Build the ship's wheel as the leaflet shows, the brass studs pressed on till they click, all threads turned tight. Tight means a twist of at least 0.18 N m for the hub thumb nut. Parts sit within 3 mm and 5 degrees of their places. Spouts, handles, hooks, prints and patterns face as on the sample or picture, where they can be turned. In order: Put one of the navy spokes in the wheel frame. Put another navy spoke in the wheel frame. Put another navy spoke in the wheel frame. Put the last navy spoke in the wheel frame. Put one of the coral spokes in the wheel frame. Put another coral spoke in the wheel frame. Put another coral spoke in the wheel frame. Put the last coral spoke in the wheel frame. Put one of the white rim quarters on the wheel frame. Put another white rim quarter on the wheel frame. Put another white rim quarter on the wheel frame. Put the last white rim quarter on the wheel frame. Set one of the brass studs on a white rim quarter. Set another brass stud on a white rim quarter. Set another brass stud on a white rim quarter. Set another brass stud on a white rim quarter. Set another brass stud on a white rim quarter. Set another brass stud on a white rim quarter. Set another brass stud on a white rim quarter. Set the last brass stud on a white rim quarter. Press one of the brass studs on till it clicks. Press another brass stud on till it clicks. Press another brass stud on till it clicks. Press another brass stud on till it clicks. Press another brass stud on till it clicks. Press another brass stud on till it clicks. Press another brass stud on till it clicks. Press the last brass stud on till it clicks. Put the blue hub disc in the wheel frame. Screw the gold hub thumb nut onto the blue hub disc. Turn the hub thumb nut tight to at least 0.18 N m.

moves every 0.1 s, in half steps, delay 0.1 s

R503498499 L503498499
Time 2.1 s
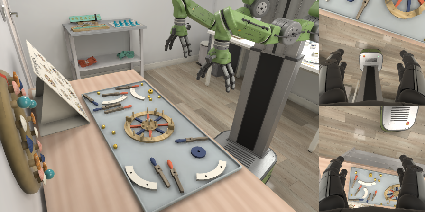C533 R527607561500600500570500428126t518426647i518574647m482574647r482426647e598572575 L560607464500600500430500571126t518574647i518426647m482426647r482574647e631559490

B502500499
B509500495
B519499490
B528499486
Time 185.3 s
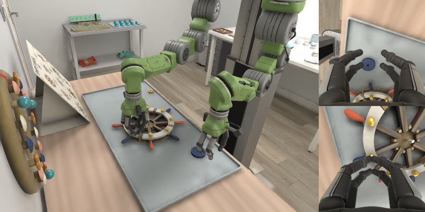C533 R477644428499600500587501549000t518494646i518505644m482507646r482495646e519585491 L548641397500600500428500430042t519529647i518471647m482471647r482529647e597601452

Rt500517492i500477490m500478489r500522488
Rt500513494i500483494m500485493r500515492
Rt500508497i500490498m500492497r500509496
Rt500507498i500491499m500493497r500508497
Rt500508498i500490499m500492497
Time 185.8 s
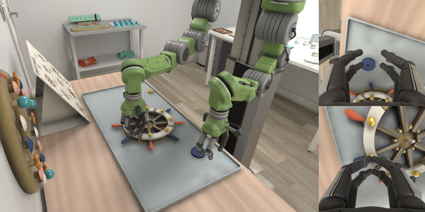C533 R476644427498600500587501549000t518494647i518504644m482506646r482495646e519585491 L548641397500600500428500430042t519529647i518471647m482471647r482529647e597601452

hold
R503530507
R503510507
R502488508
R498482513t500510496i500492497r500509496
R493482522i500490495m500490496r500510495
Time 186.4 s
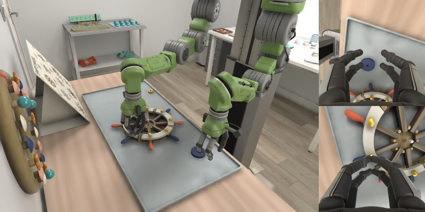C533 R476643428500600501587500549000t518493648i518505647m482507646r482495646e519584492 L547642397500600500428500430042t519529647i518471647m482471647r482529647e597601452

R480490544i500489495
R468494563t500510495i500488494m500489495r500512495
R465502568t500511494i500486493m500488494r500513494
R468504560t500512494i500485493m500486494r500514493
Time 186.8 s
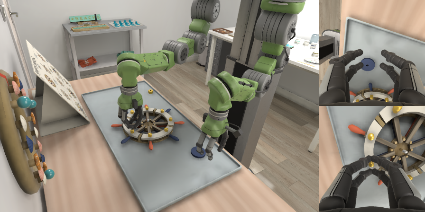C533 R471641437500600500587500549000t518494648i518505647m482506646r482495646e518587499 L548641397500600500428500430042t519529647i518471647m482471647r482529647e597601452

R478504541t500514493i500482491m500484492r500517491
R488504521500500500500t500513494i500484492m500486493r500515493
R497508508t500505498i500495498m500496498r500504498
R501512503t500504498i500496498m500497498
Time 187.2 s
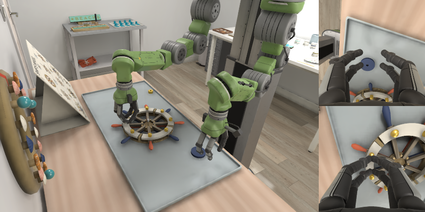C533 R467643444500600500587500549000t518494647i518505647m482506646r482495646e518589502 L547641397500600500428500430042t519529647i518471647m482471647r482529647e597601452

R503518502r500504498
R503524502t500504497r500504498
R502532504
R502534501t500519489i500477487m500476486r500524485
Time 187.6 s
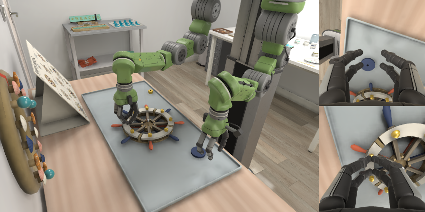C533 R467644444500600500587501549000t518493647i518504645m482507646r482495646e518590502 L548641397500600500428500430042t519529647i518471647m482471647r482529647e597601452

R501536503i500476487
R501534503t500515493i500482493m500482491r500518491
Rt500510496i500488497m500489495r500511495
Rt500508498i500492500m500493498r500507498
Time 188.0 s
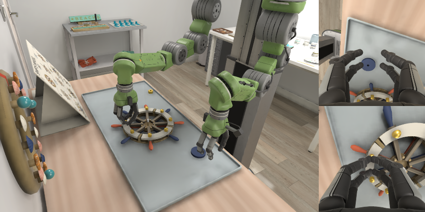C533 R467645444498600500587502549000t518494646i518504643m482506645r482495646e517590502 L548641397500600500428500430042t519529647i518471647m482471647r482529647e597601452

R504530505r500508497
R504510505i500492499m500492497
R503486507i500492499
R504480512t500511496i500492498m500490496r500510496
R509482523t500511495i500489495m500489495r500511495
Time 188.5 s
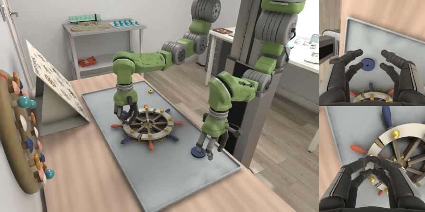C533 R467643444500600500587500549000t518493648i518504646m482507646r482495646e518589503 L547642397500600500428500430042t519529647i518471647m482471647r482529647e597601452

R517490547t500512495i500487494m500487495r500513494
R520494568t500513494i500486493m500486494r500514493e525514550 Le498502499
R521500574i500485492m500485493r500515492
R518504564t500514493i500484492r500516492
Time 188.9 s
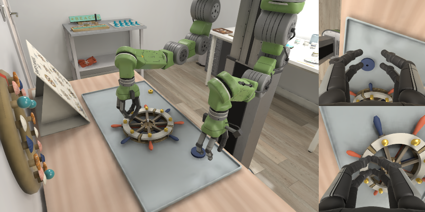C533 R470641455500600499587501549000t518494648i518504646m482506646r482495646e523592512 L548641397500600500429500430042t519529647i518471647m482471647r482529647e597601452

R510508543i500483491m500483491r500517491
R505506522t500513493i500485492m500485492r500515492
R503508509t500505497i500495498m500496498r500505498
R502512504i500496498m500497498r500504498
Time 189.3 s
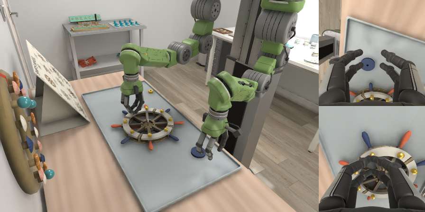C533 R472643462500600499587500549000t518494647i518504646m482506646r482495646e526594516 L547641397500600500429500430042t519529647i518471647m482471647r482529647e597602452

R501518503t500504497i500497498r500503498
R501524503m500496498
R501530503t500511495i500488495m500488494r500512494
R501536503t500520489i500476487m500475485r500526484
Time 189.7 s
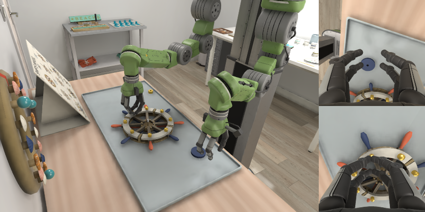C533 R472644462500600500587501549000t518493647i518504644m482507646r482494646e526595516 L548641397500600500428500430042t519529647i518471647m482471647r482529647e597602452

R501534503t500517492i500480492m500480490r500520489
R502534504t500512495i500486496m500487494r500513493
Rt500508498i500492500m500493498r500507497
hold
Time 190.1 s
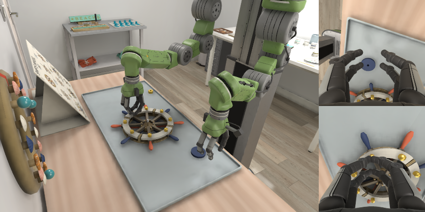C533 R472645462498600500587502549000t518493647i518503643m482507646r482495646e526596516 L548641397500600500428500430042t519529647i518471647m482471647r482529647e597602452

Rt500510497i500492500m500491497r500509497
R502530504m500491497r500509497
R502510504
R503486507t500510496
R509480508i500493498m500491496
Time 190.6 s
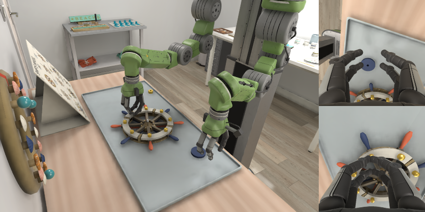C533 R472644462500600501587500549000t518492648i518503646m482507647r482495647e526595516 L547641397500600500429500430042t519529647i518471647m482471647r482529647e597602452

R520482513t500511495i500490496m500490495r500511495
R544490524t500511495i500489495m500489495r500512494 L505496503499500502500
R563496535t500512494i500487494m500487494r500513493
R567500537t500513494i500486494m500486494r500514493
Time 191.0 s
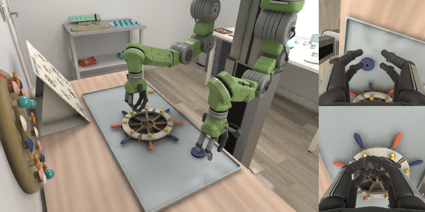C533 R480642466500600500587500549000t518493648i518504646m482506646r482495646e532596521 L547641397500600500429500430042t519529647i518471647m482471647r482529647e597602452

R557502533t500515493i500484492m500484492r500516492
R538506523i500483491m500483491r500517491
R518506512t500513494i500486493m500486493r500514493
R507510504t500506497i500497498m500497498r500504498
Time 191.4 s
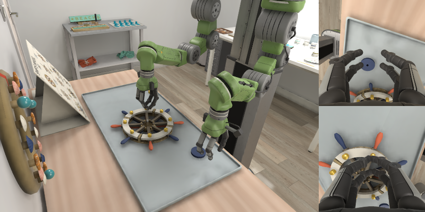C533 R488642471500600500587500549000t518493648i518503646m482506646r482495646e538598527 L547641397500600500429500430042t519529647i518471647m482471647r482529647e597602452

R503514502t500505497
R503518502r500504498
R502522501t500511494i500488494m500488494r500512493
R502530501t500520490i500477488m500476487r500524486
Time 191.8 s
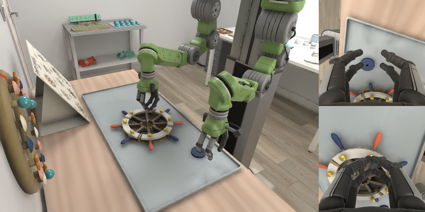C533 R489644471500600500587501549000t518493647i518504644m482507646r482495646e539599527 L548641397500600500428500430042t519529647i518471647m482471647r482529647e597602452

R501536503t500519491i500478490m500478488r500522488
R501536503t500514494i500484495m500484493r500515493
Rt500509496i500491498m500491496r500509496
Rt500508497i500492499m500492497r500508497 L496502499
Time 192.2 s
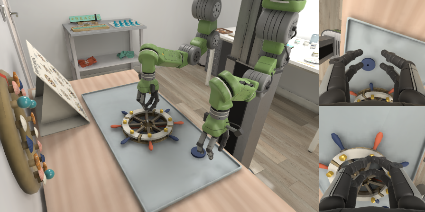C533 R488645471498600500587502549000t519493647i518503643m482506646r482495646e539600527 L548641397500600500428499430042t519529647i518471647m482471647r482529647e597602452

Rt500509497
hold
Ri500491499m500491496r500509496
R503532507t500511496i500490499m500489496r500511495
R503512507t500512495i500489498m500488495r500512494
R503486507t500513494i500488497m500487494r500513493
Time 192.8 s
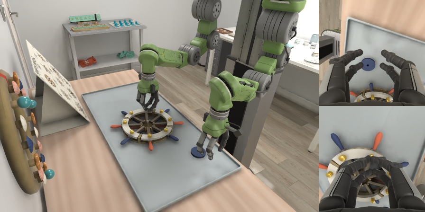C533 R488645471498600500587502549000t519492648i518502643m482507646r482495646e539599527 L548641397500600500429499430042t519529647i518471647m482471647r482529647e597602452

R508480503t500515493i500488495m500486493r500515493
R518482498t500515493i500486493m500484492r500516492
R544490491t500516493i500484492m500483492r500517492
R566494484t500516492i500483491m500482491r500518490
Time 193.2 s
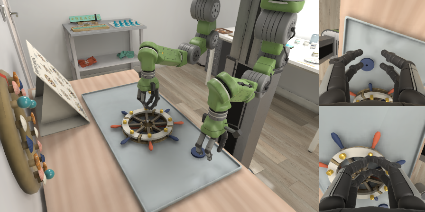C533 R491642471500600500587500549000t519493648i518503645m482506646r482495646e540598528 L547641397500600500428500430042t519529647i518471647m482471647r482529647e597602452

R573500481t500517491i500482490m500481490r500519489
R564504482t500518491i500481490m500480490r500520489
R544504488t500519490i500479489m500479488r500521488
R523504494t500514493i500486493m500485492r500515492
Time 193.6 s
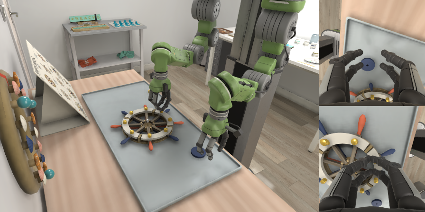C533 R505642467500600500587500549000t519493648i518503645m482506646r482496646e545600529 L548641397500600500429500430042t519529647i518471647m482471647r482529647e597602452

R510508499t500506497i500497499m500496498r500504498
R504512501t500505497i500498499m500497498r500503498
R502518501t500505497m500497498
R499522502t500505497
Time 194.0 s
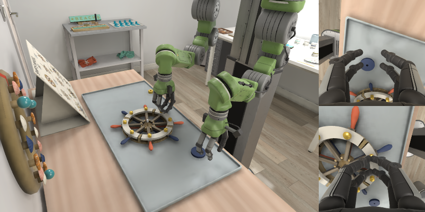C533 R507644466500600500587500549000t519492647i518504645m482507646r482495646e546601529 L547641397500600500428500430042t519529647i518471647m482471647r482529647e597602452

R501528503t500518490i500479488m500478488r500522487
R501534503t500523487i500473484m500472483r500528482
R501534503t500519491i500478490m500478488r500522488
Rt500515493i500483494m500483491r500517491
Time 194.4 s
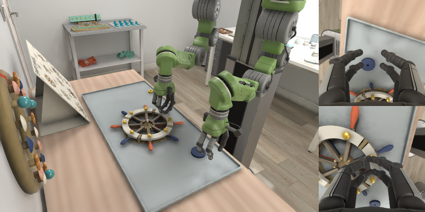C533 R506645466499600499587502549000t519493646i518502642m482506645r482496645e546602529 L548641397500600500428499430042t519529647i518471647m482471647r482529647e597602452

Rt500512496i500489498m500488495r500512495
Rt500509497i500494500m500493497r500507497
Rr500508497
Ri500493500m500492497
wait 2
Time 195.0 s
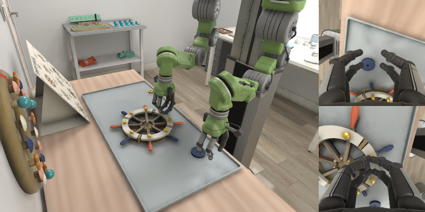C533 R506645465498600500587502549000t519492647i518502642m482507646r482495646e546602529 L548641397500600500429499430042t519529647i518471647m482471647r482529647e597602452

R501510506
R501484506
R504478498
R510480488m500491497
R525490466t500511496i500491497m500490496r500510496
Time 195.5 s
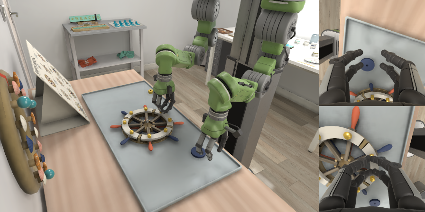C533 R507642465500600500587500549000t519492648i518503645m482507646r482495646e545600528 L547642397500600500429500430042t519529647i518471647m482471647r482529647e597602452

R536496442t500512495i500489496m500488495r500512495
R537500433t500513494i500488494m500487494r500513494
R532502440i500487494r500513494
R522502459t500514493i500486493m500486493r500514493
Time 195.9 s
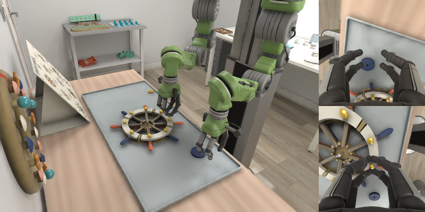C533 R513642453500600500587500549000t519493648i518503646m482506646r482495646e544599519 L547641397500600500429500430042t519529647i518471647m482471647r482529647e597602452

R513502480t500509496i500493497m500492497r500508497
R506506494t500506497i500497499m500496498r500504498
R502512501t500505497
R501518503m500496498r500504498
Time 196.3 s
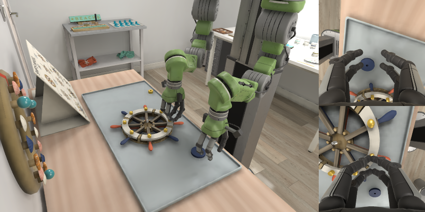C533 R516643449500600500587500549000t519493648i518504646m482507647r482495647e544600517 L547641397500600500428500430042t519529647i518471647m482471647r482529647e597602452

R501524503i500497498
R501530503t500510495i500491496m500490495r500510495
R499536502
R499536504t500509497i500493500m500492497r500508497
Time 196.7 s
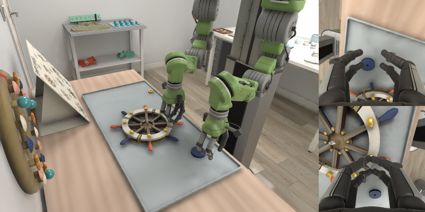C533 R516645449499600499587501549000t519492647i518503643m482507646r482495646e544601517 L548641397500600500428499430042t519529647i518471647m482471647r482529647e597602452

R499536504r500508497
hold
R499534504
R498520506
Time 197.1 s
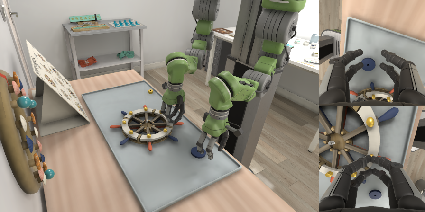C533 R516645448498600499587502549000t519492647i518503643m482507646r482495646e544602517 L548641397500600500428499430042t519529647i518471647m482471647r482529647e597602452

R498500506
R498490506
R499482504t499511496i500492498m500490496r500510496
R502482504t499512495i500490496m500489495r500511495
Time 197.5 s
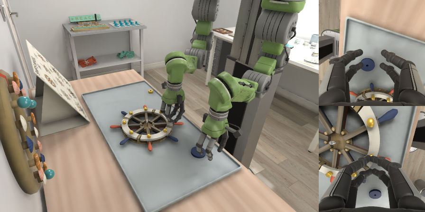C533 R515644448500600500587500549000t519492648i518503646m482507646r482495646e544600517 L547642397500600500429500430042t519529647i518471647m482471647r482529647e597602452

Rt500512494i500488494m500488494r500512494
Ri500489495m500488495
Rt500513494i500487494m500486494r500514494
Rt500515493i500485492m500484492r500516492
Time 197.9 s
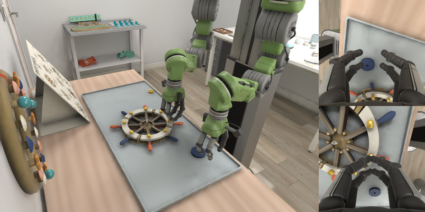C533 R516642449500600500587500549000t519493648i518503646m482507646r482495646e544600517 L548641397500600500429500430042t519529647i518471647m482471647r482529647e597602452

Rt500516492i500483492m500483491r500517491
Rt500515492
Rt500510495i500491496m500490495r500510495
Rt500505497i500498499m500497498r500503498
hold
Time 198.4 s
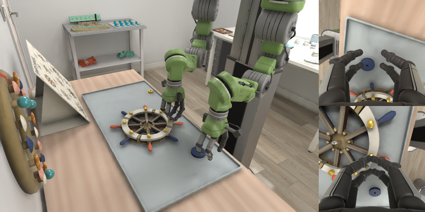C533 R516642449500600500587500549000t519492648i518504646m482507646r482495646e544599517 L547641397500600500428500430042t519529647i518471647m482471647r482529647e597602452

Rt500505497r500503498 B500496500
B501485500
B501469499
Ri500498498 B502459499
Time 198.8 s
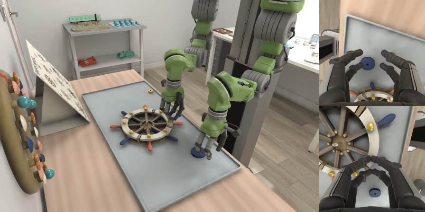C533 R513642452500600501587500549000t519492647i518504646m482507646r482494646e541600523 L545642401499600500428500430042t519529647i518471647m482471647r482529647e594602457

Rt500504498i500498499 B502459499
Ri500498499m500497499 B501471500
R505500496
hold
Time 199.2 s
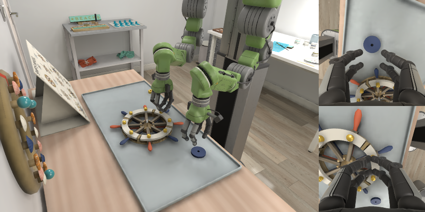C533 R504642467501600499587500549000t519492647i518505645m482507646r482494646e534600533 L536640415501600499428499430042t519529647i518471647m482471647r482529647e587602468

hold
hold
hold
Ri500498499
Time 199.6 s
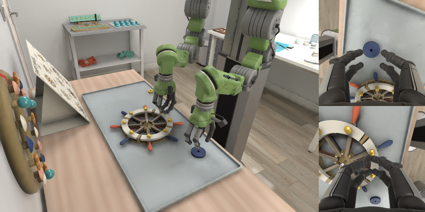C533 R507642463500600500587500549000t519492647i518505645m482507646r482494646e535600532 L539642411500600500428500430042t519529647i518471647m482471647r482529647e587602467

hold
hold
hold
hold
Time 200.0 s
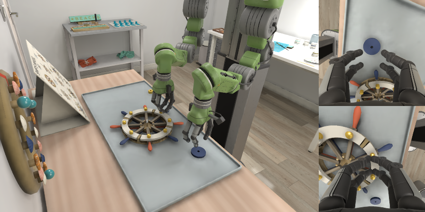C533 R506642464500600500587500549000t519492647i518505645m482507646r482494646e535600533 L538641412500600500428500430042t519529647i518471647m482471647r482529647e587602467

R500498514500490500500 L503508499
R495496537500478500500t500500498i500501500m500499499r500500499 L501514503
R487498575500454500500t500493499i500510501m500506500r500493500 L502518504
R481498605500432500500t500486500i500517502m500513501r500486501 L504518501
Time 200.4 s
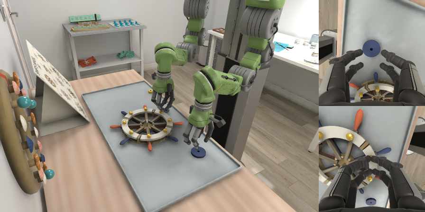C533 R505642471500600500577500563000t519491646i518507645m482508646r482493646e536599539 L538644412500600500428500430042t519529647i518471647m482471647r482529647e587604467

R479500623500420500500t500487501i500516502m500513501r500486501e528506588 L507510497
R477500629502414501500i500510501e533516584 L507502497e499502497
R476500630502412501500t500498500i500503500r500496500e538516577 L507500497e500498500
R477498629502412501500m500501500 L505498496e501498498
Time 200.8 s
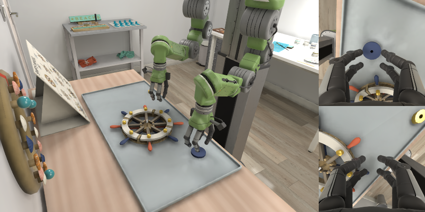C533 R500641497500600499528501596028t519478647i518522647m482521647r482480647e543601557 L539646411500600500428500430042t519529647i518471647m482471647r482529647e588604467

R479502630502414501500t500501500i500499500 L507500497
R479504627503416502500m500499500 L507498497
R480510614503424502500t500501500i500499500 L507500497
R483516594502436501500t500501500r500501500 L505498496
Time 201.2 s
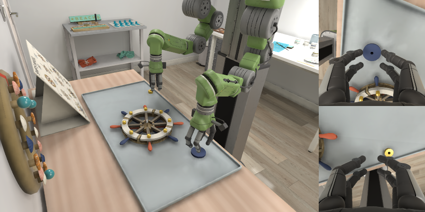C533 R496642522500600499470501595026t519479647i518521647m482520647r482480647e555597569 L540646410500600500428500430042t519529647i518471647m482471647r482529647e588604467

R490520563503458499500i500499500
R495518533503478499500t500501500m500499500
R498510513i500499500
R499504504502498501500 L502500501
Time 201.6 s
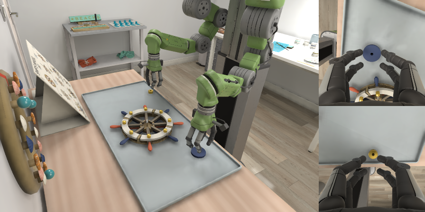C533 R494645531501600499451501587024t519480647i518520647m482520647r482480647e559598570 L540646410500600500428500430042t519529647i518471647m482471647r482529647e588604467

hold
R502500501
hold
hold
hold
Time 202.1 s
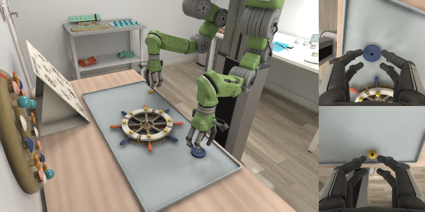C533 R494646531500600500451500587024t519480647i518520647m482519647r482480647e559598570 L541646410500600500428500430042t519529647i518471647m482471647r482529647e588604467

hold
L499508502
L498516503
L498522503503498499500
L501524503
L501522503500500500500
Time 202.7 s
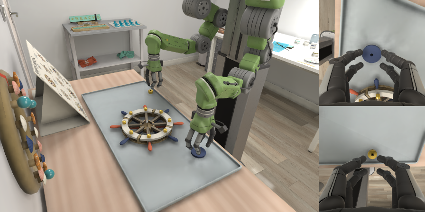C533 R494646531500600500451500587024t519480647i518520647m482519647r482480647e559598570 L540649410500600501429501430042t519529647i518471647m482471647r482529647e588607467

L502518501
L502512501
L502508501
hold
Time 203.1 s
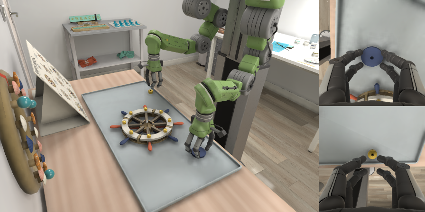C533 R494646531500600500451500587024t519480647i518520647m482519647r482480647e559598570 L540653410500600501429501430042t519529647i518471647m482471647r482529647e588608467

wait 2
Li500506500m500506500r500495500
hold
Li500501500m500501500r500499500
Lt500495499i500505498m500506498r500495498
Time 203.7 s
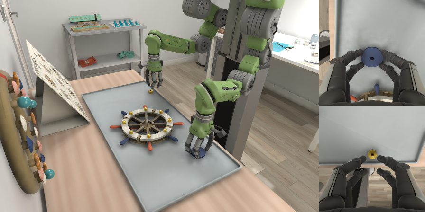C533 R494646531500600500451500587024t519480647i518520647m482519647r482480647e559598570 L540653410500600500429500430040t519529647i518473647m482473647r482527647e588608467

Lt500493498i500507497m500508497r500492497
Lt500493499i500508498m500509498r500492498
Li500509498m500508498r500492498
Lt500496500i500510498m500509498r500490498
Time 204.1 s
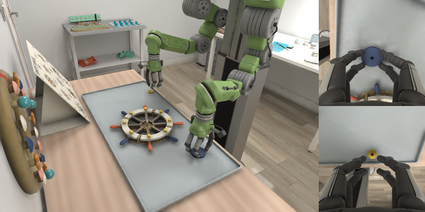C533 R494646531500600500451500587024t519480647i518520647m482519647r482480647e559598570 L540653410500600500429500430033t519524646i518475646m482476646r482526646e588608467

Lt500495499i500511497m500510497r500489497
Li500513497m500511497r500487497
Lt500493498i500514496m500513496r500486496
L502494501i500515496m500514496r500485496
L500480500t499492497i500516494m500515495r500484495
L496460502
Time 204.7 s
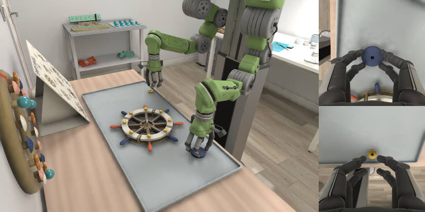C533 R494646531500600500451500587024t519480647i518520647m482519647r482480647e559598570 L540651410500600500429500430033t519524646i518475646m482477646r482525646e588608467

L490442508
L472442525
L443456546
L417476565
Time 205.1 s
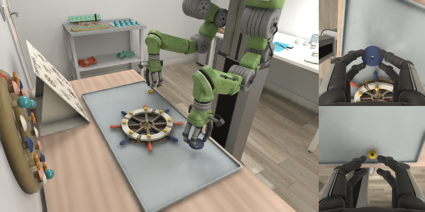C533 R494646531500600500451500587024t519480647i518520647m482519647r482480647e559598570 L534641415500600500429500430033t519525646i518475646m482478646r482526646e586602466

L404490573
L400498575e456496497
L399498577e451488499
Re500508500 L399498577e446484503
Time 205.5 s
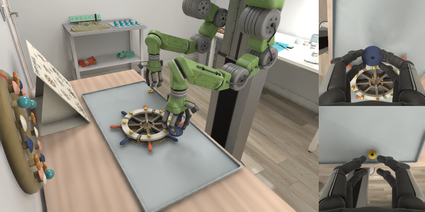C533 R494646531500600500451500587024t519480647i518520647m482519647r482480647e559598570 L513640430501600500429501430033t519525646i518475646m482478646r482526646e576600466

L401500578e440486504
L408498571e441488506
L419498561
L441498545
